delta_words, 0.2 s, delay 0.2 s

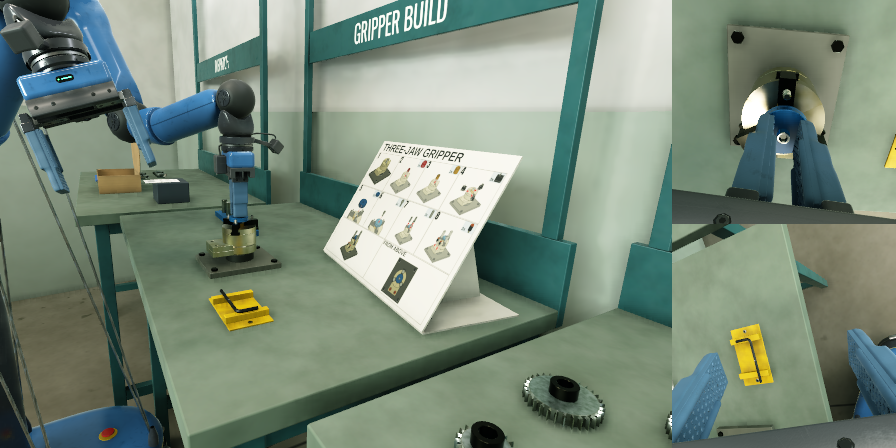R -284 66 511, 39 91 -15, -86 30 -42, 94. L -198 186 844, 0 100 0, 42 0 -91, 18. Base. Camera 305, 1 24 97, 100 -3 0

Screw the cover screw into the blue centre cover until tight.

R right 0 L left 1 away 1 ccw 51 B500500500
